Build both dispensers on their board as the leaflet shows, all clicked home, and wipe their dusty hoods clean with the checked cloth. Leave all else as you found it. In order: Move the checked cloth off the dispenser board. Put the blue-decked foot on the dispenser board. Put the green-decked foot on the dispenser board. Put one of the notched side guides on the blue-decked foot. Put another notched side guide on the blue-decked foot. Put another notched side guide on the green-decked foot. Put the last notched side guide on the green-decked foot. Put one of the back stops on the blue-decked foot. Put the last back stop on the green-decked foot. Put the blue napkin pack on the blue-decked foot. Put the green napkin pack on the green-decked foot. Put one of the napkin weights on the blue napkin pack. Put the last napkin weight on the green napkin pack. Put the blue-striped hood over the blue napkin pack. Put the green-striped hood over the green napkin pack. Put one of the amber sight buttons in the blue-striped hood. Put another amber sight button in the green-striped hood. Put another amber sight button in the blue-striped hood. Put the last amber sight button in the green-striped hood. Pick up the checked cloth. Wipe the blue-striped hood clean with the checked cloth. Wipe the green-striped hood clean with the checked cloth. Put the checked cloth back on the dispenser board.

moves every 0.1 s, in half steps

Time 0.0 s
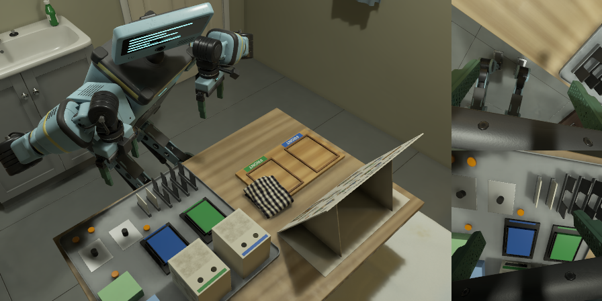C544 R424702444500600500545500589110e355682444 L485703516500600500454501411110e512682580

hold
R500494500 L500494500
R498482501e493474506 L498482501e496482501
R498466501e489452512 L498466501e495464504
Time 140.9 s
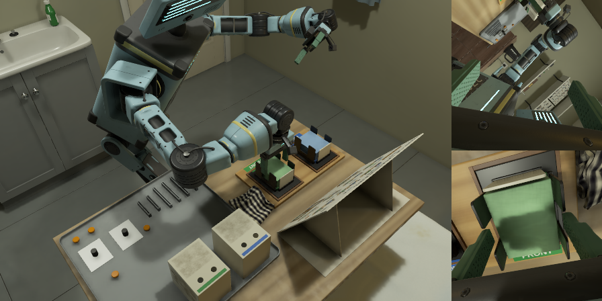C544 R536736478500600500423500436086e473690435 L572693579446520418538419455110e535702658

R500434500
R500454500
R500478500
R500492500
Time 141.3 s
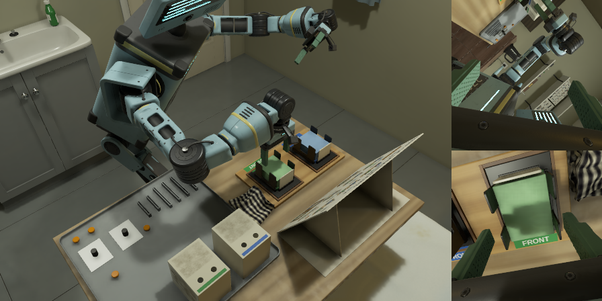C544 R536727478499600500423500436086e474686435 L572693579446520418538419455110e535702658

hold
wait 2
R501500502 L499500502500498500500 B501501498
R503500503500498500500 L495500505 B501503496
R504500505500496500500 L492500509500496500500 B502504493
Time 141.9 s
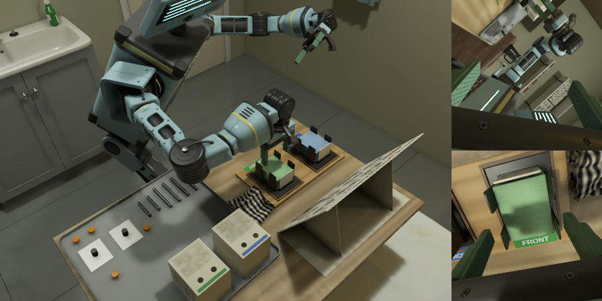C544 R536727478499600500423500436086e474686436 L572693579446520418538419455110e535702659

R504500507500496500500 L489500512500496500500 B503506490
R504500507500496500500 L487500514500494500500 B505508487
R507502509500494500500 L486502516500494500500 B505509485
R507500510500492500500 L483500519500492500500 B506511483
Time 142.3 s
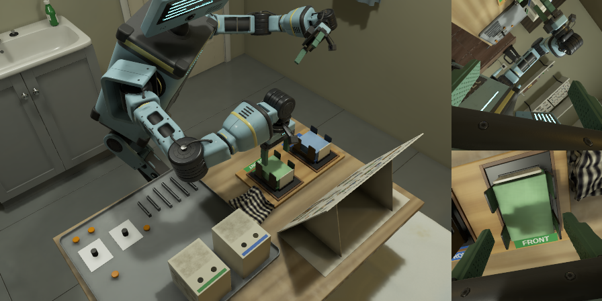C544 R536727478499600500423500436086e473686437 L572693579447520418538419455110e538703664

R507500510500492500500 L479500521500492500500 B506512480
R507500510500492500500 L477498523500492500500 B507512479
R508500512500490500500 L476502524500492500500 B508513478
R508500512500490500500 L476500524500492500500 B508514478
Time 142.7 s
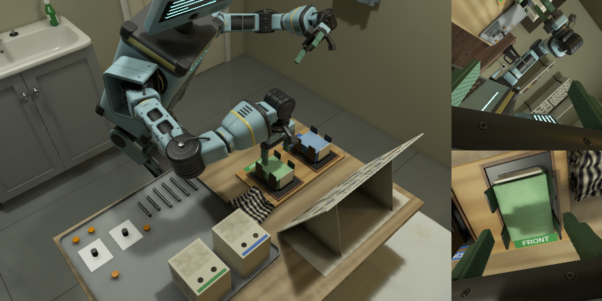C544 R536727478499600500423500436086e471686440 L571693579447520418538419455110e543704671

R508500514500492500500 L476500524500492500500 B508514477
R508500514500492500500 L476500526500490500500 B507513477
R507500510500490500500 L476500524500490500500 B507513477
R507500510500490500500 L477500521500492500500 B507513478
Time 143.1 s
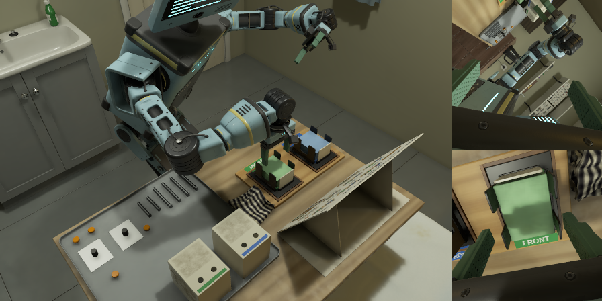C544 R536727478499600500423500436086e469686444 L571694579447520418538419455110e548703678

R507500510500492500500 L479498521498494501500 B507512480
R507500510500494500500 L481500520500494500500e475482538 B507511481
R505500509500494500500 L482500516500494500500 B506510483
R504500507500494500500 L485498513500494500500 B505509485
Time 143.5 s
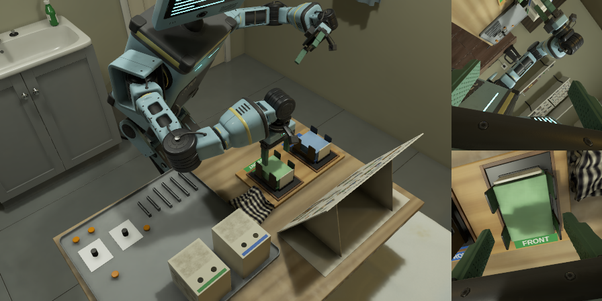C544 R536727478499600500423500436086e468686446 L572693579446520418538419455110e553700682

R504500507500496500500 L487500512500494500500 B504508488
R504500505500496500500 L491500511 B503506491
L494500508500498500500 B502504494
R500500500 B501502496
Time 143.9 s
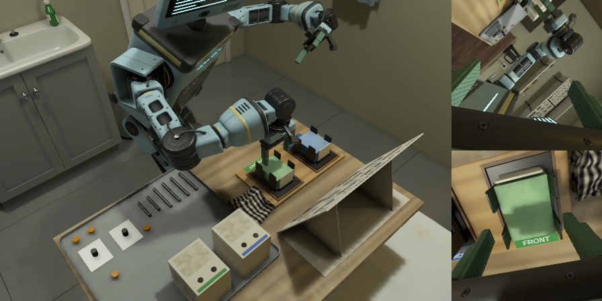C544 R537727478499600500423500436086e467686448 L572693579447520418538419455110e556698685

hold
hold
hold
R483494492
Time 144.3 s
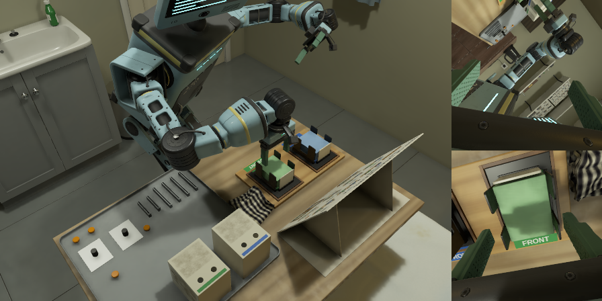C544 R536727478499600500423500436086e467686448 L572693579446520418538419455110e556698685

R462490484500500500485
R434488471
R410492461500498500461
R393496453
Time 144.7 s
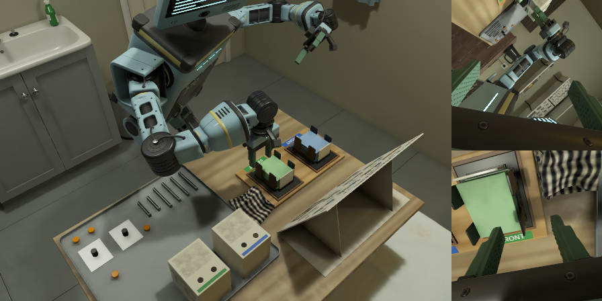C544 R521725471500600500423500436051e454686443 L572693579446520418538419455110e556698685

R382500450500500500478
R379506449501500502500
R377510448
R379514449502498501500
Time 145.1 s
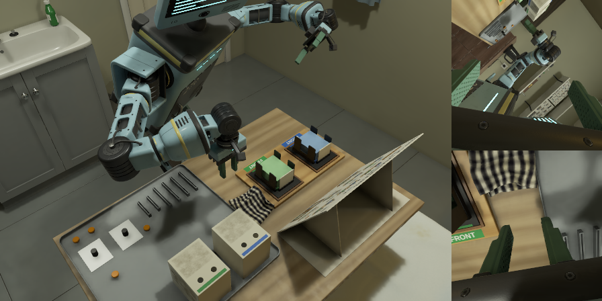C544 R495726460500600500423500436036e426686439 L572693579446520418538419455110e556698685

R381516448
R381516446500498500500
R379516449
R379516449
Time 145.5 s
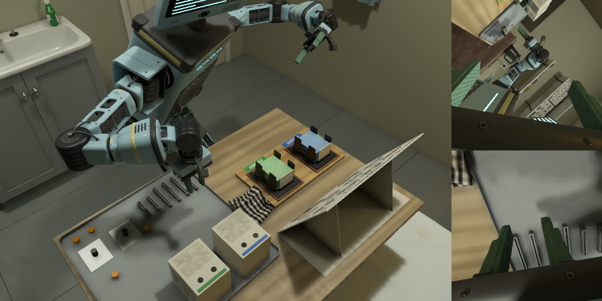C544 R469730449500600501424500435036e396682447 L572693579446520418538419455110e556698685

R379516449e386476566
R379516447
R379516447500498500500
R379518449
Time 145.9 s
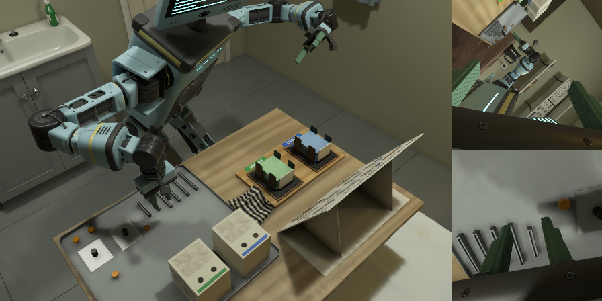C544 R444733438500600501425501434036e373676462 L572693579446520418538419455110e556698685

R379516449e437486570
R389514453e450494560
R403514459e464496548
R427510471498498501500
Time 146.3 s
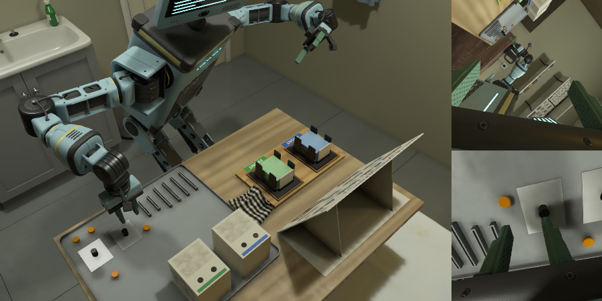C544 R421737428500600501425501434036e362674475 L572693579446520418538419455110e556698685

R453506480
R478504490
R493502496
hold
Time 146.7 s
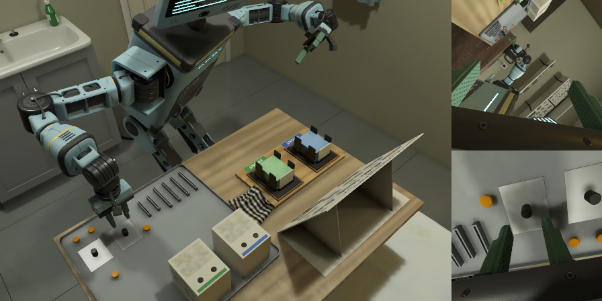C544 R417737426500600501425501433036e360674478 L572693579446520418538419455110e556698685

hold
R501512502501500502500
R501528502
R501544502
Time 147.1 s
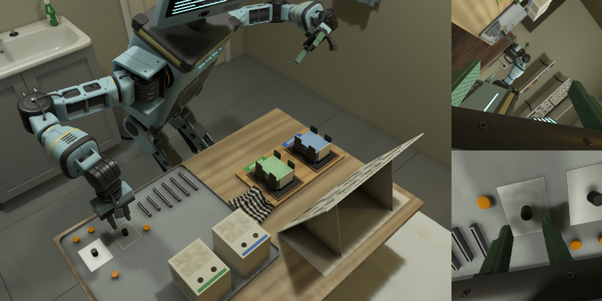C544 R417741427499600501426500433036e361673477 L572693579446520418538419455110e556698685

R501552502500502500500
R499556502e504510493
R499550502e504512493
R500538500
